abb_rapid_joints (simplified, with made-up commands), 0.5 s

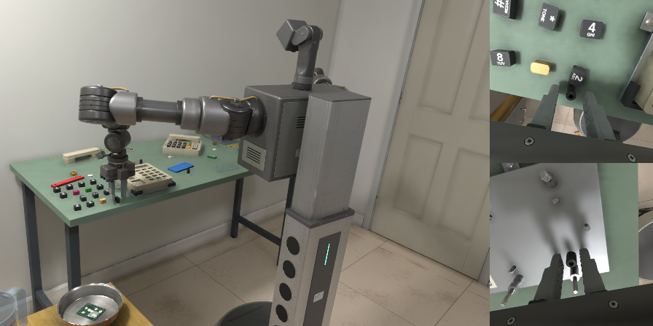R joints 99 32 -125 84 -61 11 44, 579 -320 29, 0 0 -100, -99 -15 0, 23. L joints 105 71 -126 112 -68 -4 -41, 397 489 27, 0 0 -100, 17 -99 0, 33. Torso joints 698. Base. Camera -901 975 692, 73 -59 -35, -59 -80 10
T_ROB_R: MoveAbsJ [99.2,31.9,-125.0,83.6,-61.0,11.0,43.5], v10, fine, tool0;
T_ROB_R: g_MoveTo 23.0;
T_ROB_L: MoveAbsJ [104.7,70.6,-126.0,112.4,-67.9,-3.8,-40.7], v10, fine, tool0;
T_ROB_L: g_MoveTo 32.9;
Set_torso [698.1];
Set_base [0.0,0.0,0.0];

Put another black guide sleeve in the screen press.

T_ROB_R: MoveAbsJ [99.3,32.0,-124.9,83.7,-61.1,11.1,43.5], v10, fine, tool0;
T_ROB_L: MoveAbsJ [100.3,70.9,-122.1,111.5,-68.2,-4.9,-41.5], v40, fine, tool0;
T_ROB_L: g_MoveTo 10.0;
Set_torso [697.2];
